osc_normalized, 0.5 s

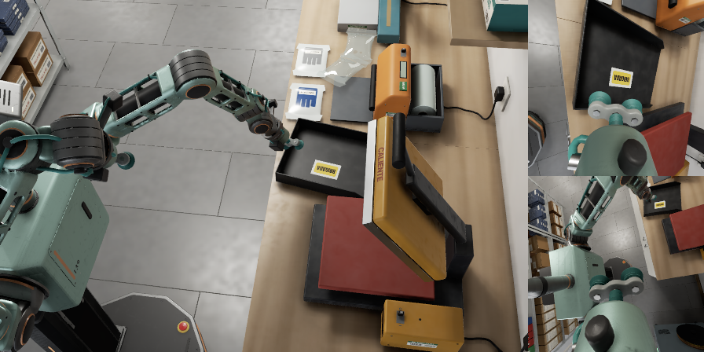R 325 -17 730, -11 49 -87, 99 3 -11, 40. L 579 507 154, 47 23 -85, 88 -25 41, 40. Camera 735 -581 1518, -14 57 -81, 99 15 -6

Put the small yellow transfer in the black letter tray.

done
